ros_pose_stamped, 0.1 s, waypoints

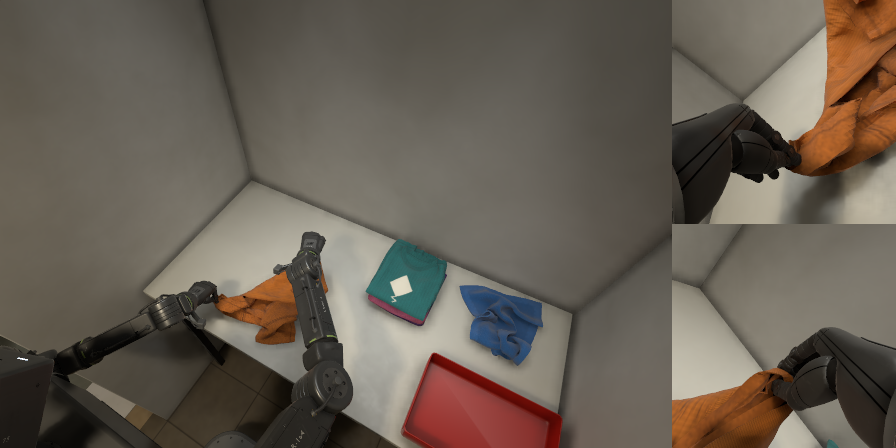R 706 44 176, 37 17 -91, 83 37 41, 0, tips 14 37 102, 18 49 106, 4 48 106, -11 41 102, -23 43 92. L 456 243 73, 17 3 -98, -97 -16 -17, 0, tips 11 -43 103, 20 -36 103, 3 -46 107, -10 -38 102, -23 -40 92. Base. Camera 202 -333 1069, 54 31 -78, 48 -88 -1
right_pose: {position: {x: 0.7058, y: 0.0436, z: 0.1759}, orientation: {x: 0.531, y: 0.821, z: 0.175, w: 0.114}}
right_gripper: {position: 0.0000}
right_thumb: {thumb_x: 0.0136, thumb_y: 0.0375, thumb_z: 0.1021}
right_index: {index_x: 0.0176, index_y: 0.0492, index_z: 0.1059}
right_middle: {middle_x: 0.0036, middle_y: 0.0485, middle_z: 0.1056}
right_ring: {ring_x: -0.0110, ring_y: 0.0414, ring_z: 0.1021}
right_little: {little_x: -0.0235, little_y: 0.0432, little_z: 0.0920}
left_pose: {position: {x: 0.4560, y: 0.2425, z: 0.0731}, orientation: {x: -0.760, y: 0.644, z: -0.057, w: 0.066}}
left_gripper: {position: 0.0000}
left_thumb: {thumb_x: 0.0114, thumb_y: -0.0425, thumb_z: 0.1034}
left_index: {index_x: 0.0200, index_y: -0.0359, index_z: 0.1033}
left_middle: {middle_x: 0.0030, middle_y: -0.0462, middle_z: 0.1072}
left_ring: {ring_x: -0.0102, ring_y: -0.0385, ring_z: 0.1023}
left_little: {little_x: -0.0228, little_y: -0.0398, little_z: 0.0917}
base: {forward: 0.0000, left: 0.0000, turn_left: 0.000}

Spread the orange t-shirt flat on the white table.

right_pose: {position: {x: 0.7084, y: 0.0385, z: 0.1545}, orientation: {x: 0.526, y: 0.824, z: 0.176, w: 0.112}}
right_thumb: {thumb_x: 0.0153, thumb_y: 0.0516, thumb_z: 0.0957}
right_index: {index_x: 0.0172, index_y: 0.0362, index_z: 0.1004}
right_middle: {middle_x: 0.0037, middle_y: 0.0418, middle_z: 0.1022}
right_ring: {ring_x: -0.0110, ring_y: 0.0421, ring_z: 0.1021}
right_little: {little_x: -0.0234, little_y: 0.0441, little_z: 0.0920}
left_pose: {position: {x: 0.4556, y: 0.2424, z: 0.0732}, orientation: {x: -0.760, y: 0.644, z: -0.058, w: 0.068}}
left_gripper: {position: 0.0006}
left_thumb: {thumb_x: 0.0150, thumb_y: -0.0612, thumb_z: 0.0939}
left_index: {index_x: 0.0165, index_y: -0.0304, index_z: 0.1002}
left_middle: {middle_x: 0.0037, middle_y: -0.0358, middle_z: 0.1019}
left_ring: {ring_x: -0.0101, ring_y: -0.0391, ring_z: 0.1022}
left_little: {little_x: -0.0227, little_y: -0.0398, little_z: 0.0917}
base: {forward: 0.0006, left: 0.0000, turn_left: 0.000}
